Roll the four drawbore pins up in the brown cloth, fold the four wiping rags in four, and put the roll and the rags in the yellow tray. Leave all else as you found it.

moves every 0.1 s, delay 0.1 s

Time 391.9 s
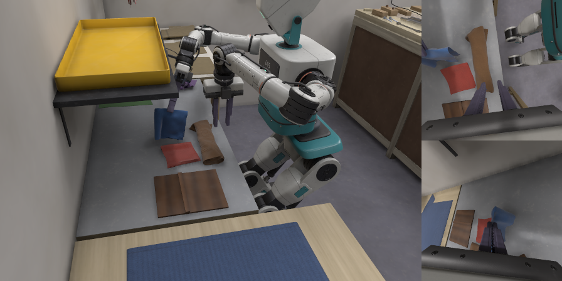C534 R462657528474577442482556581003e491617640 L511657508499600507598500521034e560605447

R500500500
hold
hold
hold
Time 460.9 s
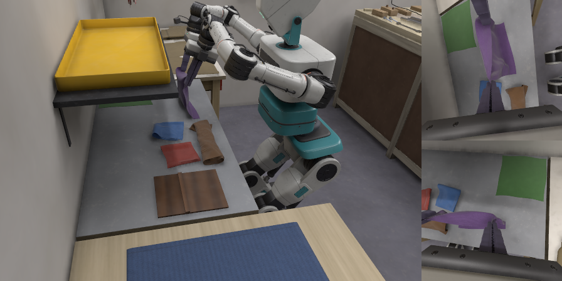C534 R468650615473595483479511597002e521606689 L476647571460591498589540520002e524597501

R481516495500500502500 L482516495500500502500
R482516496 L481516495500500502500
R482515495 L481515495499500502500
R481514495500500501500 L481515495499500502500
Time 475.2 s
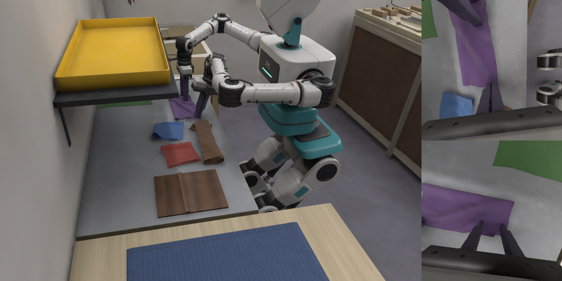C534 R468689622498600499470500595047e513614684 L485688575469595494591531529003e518624504

L495501500
L496501500
hold
hold
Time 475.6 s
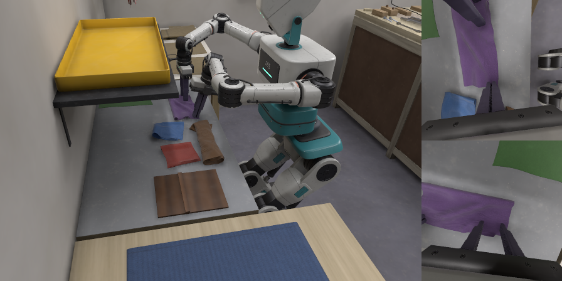C534 R468689622498600499470500595047e513614684 L484688574470595495591531528003e518624504

hold
hold
R499499501500501502500 L499499501
R499496501499501504500 L498497501
R498496500498500505500 L496496501
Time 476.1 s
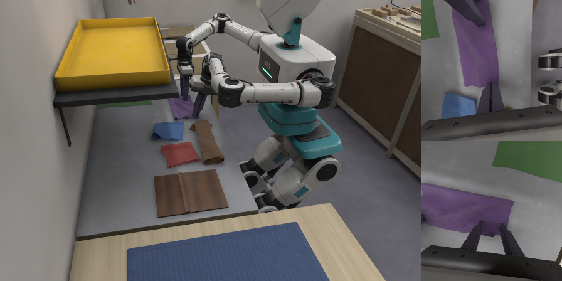C534 R468689622496600499471500596048e513614684 L483688575470595494591531528003e518624504

R497497498499500505500 L495497501
R495499497499500504500 L493499501
R492499497498500504500 L491500501
R491500497498500505500 L489500501
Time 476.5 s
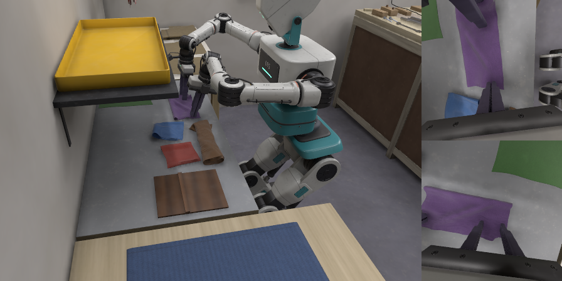C534 R466687621489599497471500596048e515614686 L480687575469595494591531528003e518624505

R489500497499500505500 L487500501
R488500497499500504500 L487500500
R488499496499500504500 L487500500500500500500
R489499496499500504500 L487500500e500496504
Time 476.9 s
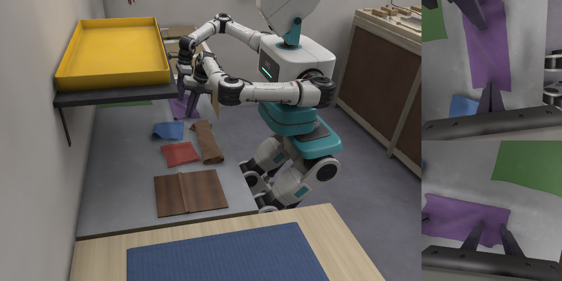C534 R462687620483598495471500596048e515615686 L476687575470595494591531528003e518624507

R489500497499500504500 L487500500
R489500497 L488500499
R490500497 L488500499
R491500497 L488500498
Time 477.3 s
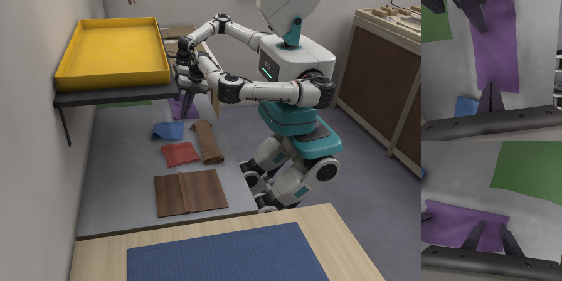C534 R457687618478597494471500596048e514615685 L470687575470595494591530528003e518623509

R491500497 L488500499
R490500497 L488500499
R489500497e495496494 L489500498
R489500497 L488500498
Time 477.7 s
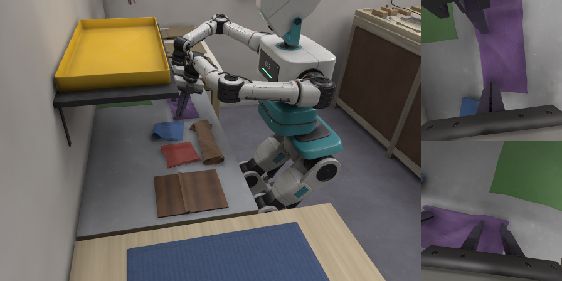C534 R453687617479598494470500596048e511615682 L464687574470595494591531528003e517623510

R490499497 L489500498
R494500498 L493500499
hold
hold
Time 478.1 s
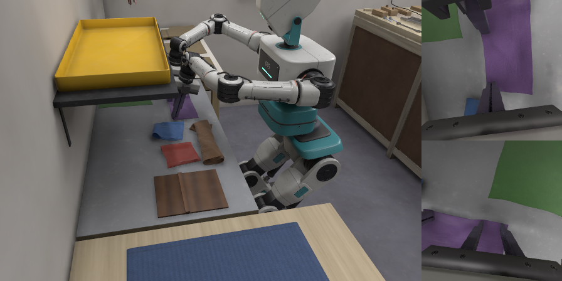C534 R449687616479598494471500596048e509614680 L461687573470595494591530528003e517624512

hold
R500495500500500500503 L501495499
R500489499500500500506 L502489499500500500505
R500487497 L505484497500501499500
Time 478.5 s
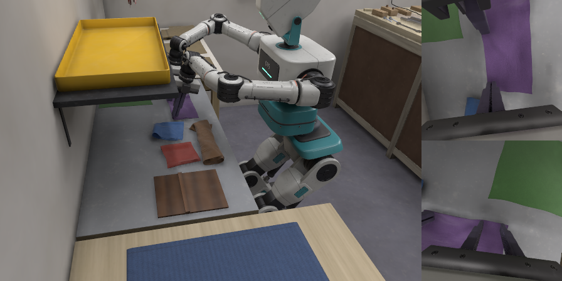C534 R449686616479597494470500596048e509614680 L461686573470595494591531528003e517623511

R500489495500500501506 L509481494501501497508
R500493491499501501500 L516480488501502495500
R501496486499502501506 L523480483501503494505
R502498483500502501500 L529482478502504493500
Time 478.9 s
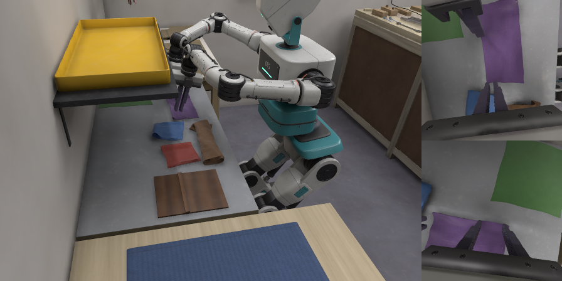C534 R449682614478597493471500596060e509612679 L465678571473596496592527527011e518620507

R502498482500502501505 L532483475502504492505e507492465
R502498483500501502500 L533485474502503492500
R502499484499501502500 L533487475501502492506
R501501486 L533489476501502492500
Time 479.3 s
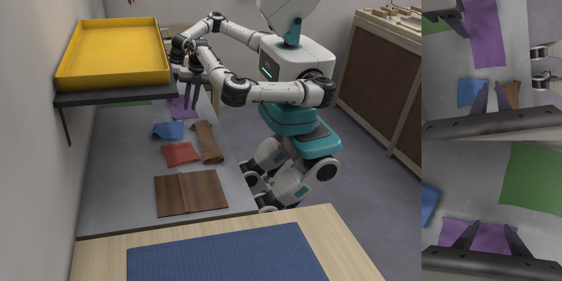C534 R450681605475597494474499597071e506610674 L480670559484599501596515522027e520617493

R501502487500500500503 L532491476501501492506
R501503488500500501500 L532493476501500492500
R500504489 L531494477501500493503e513496473
R500504491 L525496481501500494500e512493478
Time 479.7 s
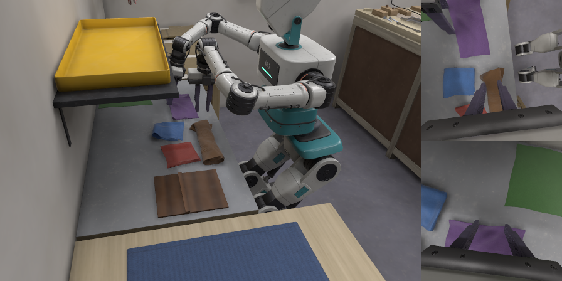C534 R451682600474596493474500597074e503610671 L494666549494600503598505521036e525617481

R500503494 L517498487501500495500e508497486
R500502497 L509500493e503500495
L503500498e500501500
L501500500
